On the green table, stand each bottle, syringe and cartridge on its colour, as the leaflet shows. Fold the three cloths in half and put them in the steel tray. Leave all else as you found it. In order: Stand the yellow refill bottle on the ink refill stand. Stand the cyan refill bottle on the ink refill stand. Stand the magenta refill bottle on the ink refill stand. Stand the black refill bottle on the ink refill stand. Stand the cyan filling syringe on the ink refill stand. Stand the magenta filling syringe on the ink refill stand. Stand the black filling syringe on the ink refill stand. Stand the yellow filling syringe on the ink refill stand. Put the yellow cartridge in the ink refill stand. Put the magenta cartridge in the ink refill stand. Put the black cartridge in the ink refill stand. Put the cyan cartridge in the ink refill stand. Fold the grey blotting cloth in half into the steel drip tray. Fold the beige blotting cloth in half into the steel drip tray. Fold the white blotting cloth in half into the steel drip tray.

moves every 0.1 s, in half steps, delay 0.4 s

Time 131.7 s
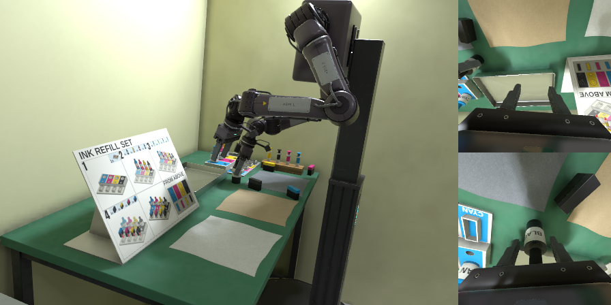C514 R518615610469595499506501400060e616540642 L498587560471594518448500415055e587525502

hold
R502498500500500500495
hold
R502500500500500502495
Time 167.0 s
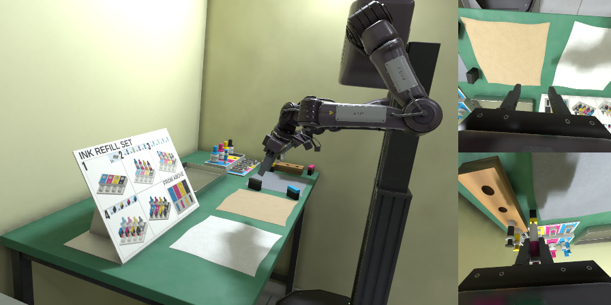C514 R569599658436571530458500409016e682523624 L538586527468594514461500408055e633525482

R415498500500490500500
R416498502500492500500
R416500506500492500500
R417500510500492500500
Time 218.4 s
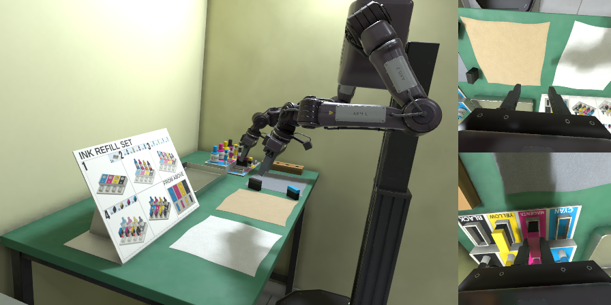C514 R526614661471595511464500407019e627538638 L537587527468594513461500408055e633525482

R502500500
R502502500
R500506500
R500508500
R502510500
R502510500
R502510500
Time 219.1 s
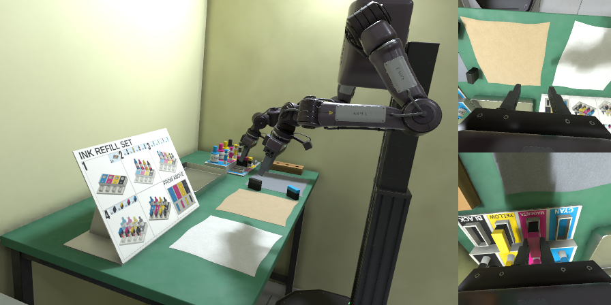C514 R526615661471595511463500407019e627538638 L537587527468594513461500408055e633525482

R502508500
hold
hold
hold
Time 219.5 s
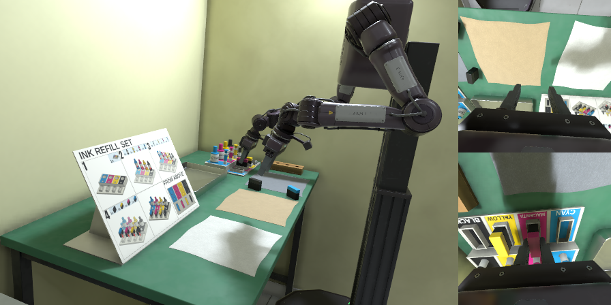C514 R526618661471595511464500407019e626538639 L537587527468594513461500408055e633525482

hold
hold
R504498500
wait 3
R502498500500500500510
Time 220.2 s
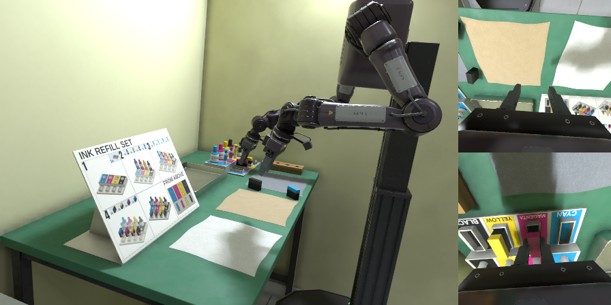C514 R526619661471595511464499407019e626538639 L537587527468594513461500408055e633525482

R502498498500500500509
hold
hold
hold
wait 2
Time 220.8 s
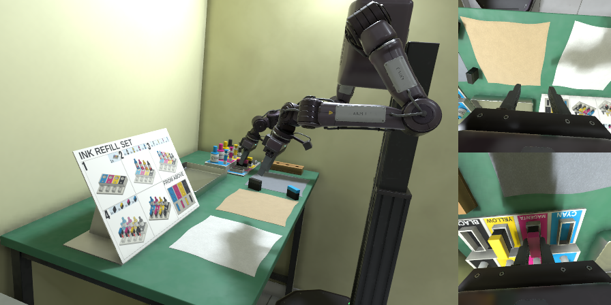C514 R526618660471595511463500407029e626538638 L537587527468594513461500408055e633525482

hold
R504488500
R506476499
R512462499
R514454496
R512460497
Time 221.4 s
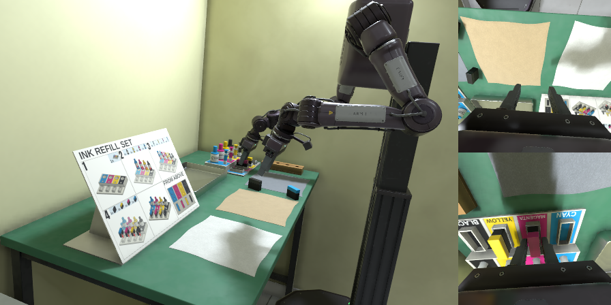C514 R527618660471595511464499407028e627538638 L537587527468594513461500408055e633525482

R508472497
R506486499
hold
hold
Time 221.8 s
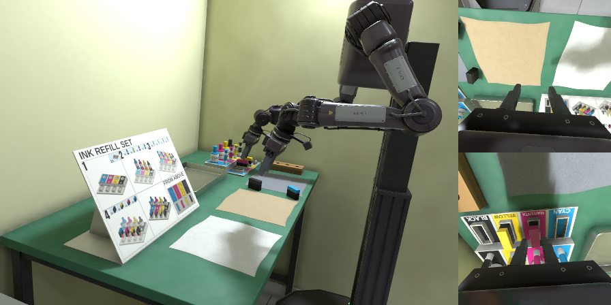C514 R529609660471595511464499407028e631539637 L537587527468594513461500408055e633525482

hold
R503498490500502500500
R505496477500504500500
R509496461500506500500
R513496444500508500500
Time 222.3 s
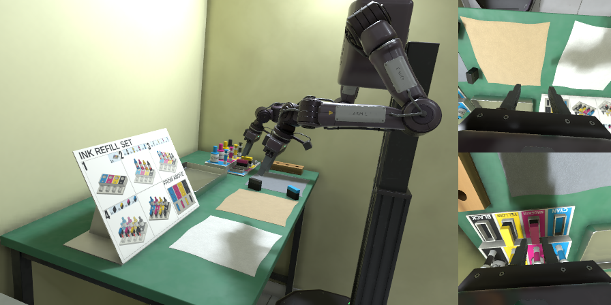C514 R529607660471595511463500407028e632539637 L537587527468594513461500408055e633525482

R518496429500510500500
R519496421502510500500
R518494417502512500500
R518496415500512500500
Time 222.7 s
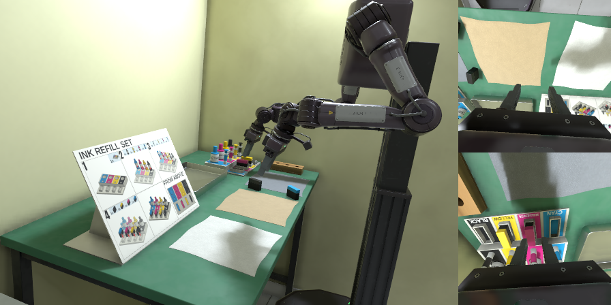C514 R530607653472595512460500408028e635539635 L537587527468594513461500408055e633525482

R516498419500510500500
R515500424500510500500
R511504428500510500500
R508506433500510500500
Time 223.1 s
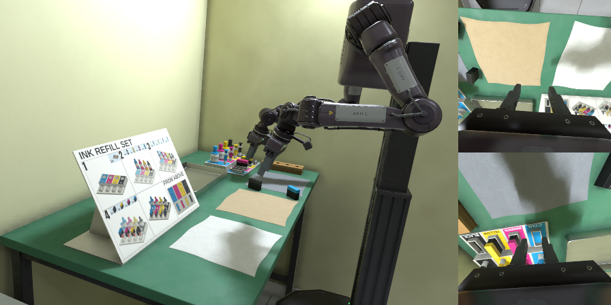C514 R534606636473595515452500412028e638539636 L537587527468594513461500408055e633525482

R506508435498510500500
R504510435498508500500
R506510437500508500500
R507508439500508500500
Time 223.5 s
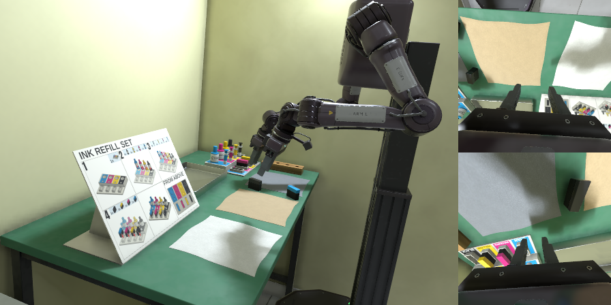C514 R537607619474595517445501416028e635539637 L537587527468594513461500408055e633525482

R505506445500508500500
R504506453500506500500
R502504468500504500500
R504502481
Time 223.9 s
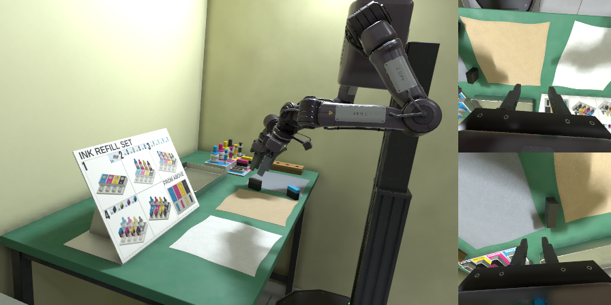C514 R538609605476595519440500420028e628539634 L537587527468594514461500408055e633525482

R503500492
hold
hold
hold
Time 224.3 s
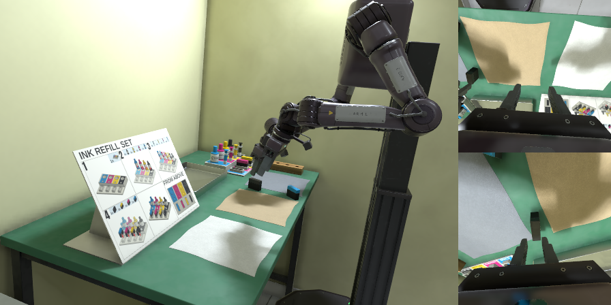C514 R538610595477595520436501423028e624539631 L537587526468594514461500408055e633525482

hold
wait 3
R502502502
R502508502
R502514502
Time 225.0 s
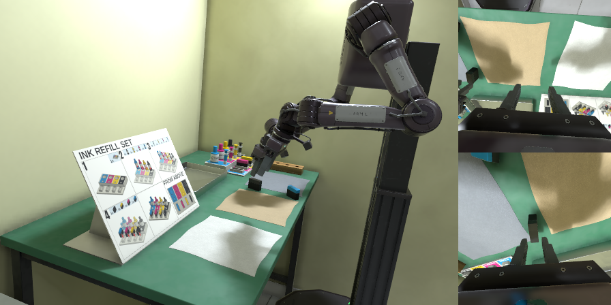C514 R538611595477595520437501423028e624539630 L537587527468594514461500408055e633525482

R502518502
R502524502
R504526501498502502500
R504524501
R504522501
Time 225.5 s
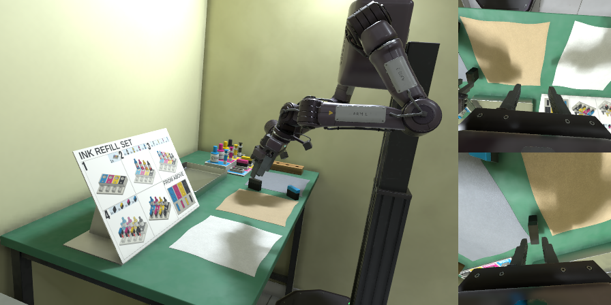C514 R538613595477595520437501423028e624539629 L537587527468594514461500408055e633525482

R502516502
R500508502
hold
R502500500
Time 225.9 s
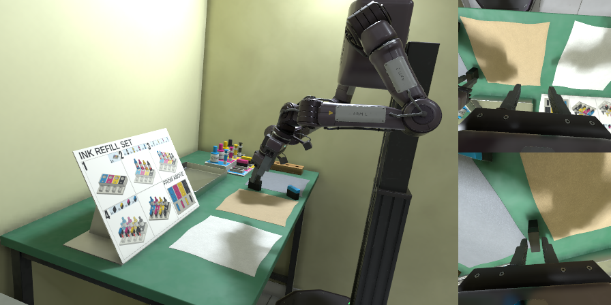C514 R538619595476595520436500423028e625539627 L537587527468594514461500408055e633525482

hold
hold
R502498502500498500495
hold
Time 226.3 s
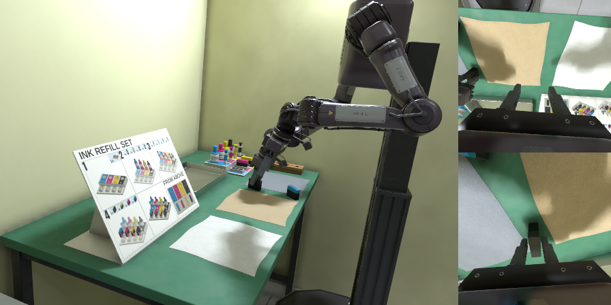C514 R538621595476595520436500423028e625540627 L537587527468594514461500408055e633525482

R502498502500500500495
hold
hold
R502498500500500500495
hold
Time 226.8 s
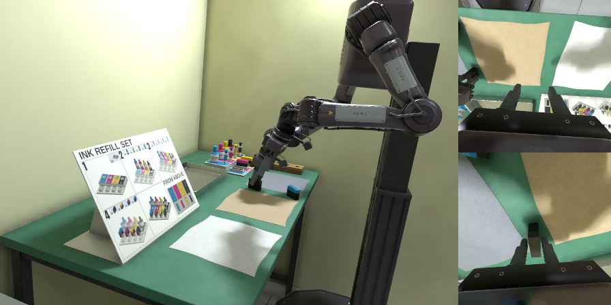C514 R538621595476595520437500423028e625540627 L537587527468594514461500408055e633525482

R502500502500500500495
hold
R502498502500500502495
hold
R502500500500500500495
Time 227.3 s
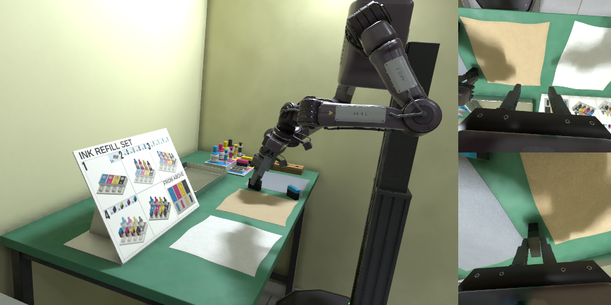C514 R538621595476595520436500423020e625539627 L537587527468594514461500408055e633525482

R502500500
R502500500500500500504
hold
hold
